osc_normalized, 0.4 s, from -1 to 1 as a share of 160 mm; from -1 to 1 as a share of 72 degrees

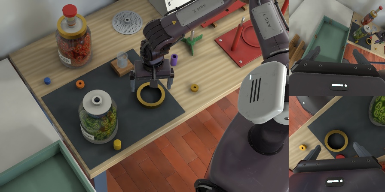R 462 -182 73, -2 3 -100, 76 65 0, 110. L 262 418 353, 63 -27 -73, -13 -96 25, 110. Base. Camera 42 554 1433, 26 -44 -86, -82 -57 4

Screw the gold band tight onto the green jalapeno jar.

[-0.002, -0.015, -0.052, -0.016, -0.015, 0.027, -1.00, 0.000, 0.000, 0.000, 0.000, 0.000, 0.000, -1.00, 0.000, 0.000, 0.000]
